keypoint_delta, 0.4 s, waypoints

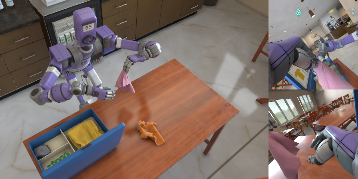R -107 1213 1000, 65 51 57, 71 -12 -70, 28, tips 15 25 124, 21 68 125, 4 69 126, -13 69 121. L -19 1102 1094, -55 77 -34, 65 64 40, 0, tips 15 -39 125, 22 -51 126, 4 -49 126, -13 -47 122. Base. Camera 1486, 3 77 64, 100 -3 0

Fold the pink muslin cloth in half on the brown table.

R509458521493518491499500504t500500500i500500500m500500499r500500500 L497510497485500530482500536t502484494i499509496m500506497r500499500 B500500500
